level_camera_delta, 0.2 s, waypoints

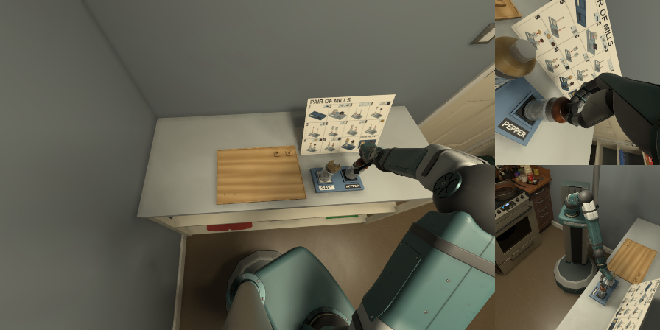R 515 704 398, 40 91 -1, 2 0 100, 22, tips 15 28 125, 24 65 125, 7 65 125. Base. Head 62 62. Camera 885, 0 88 47, 100 0 0

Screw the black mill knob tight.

R500500500500500500498t500499499i500496500m500499500 B500500500
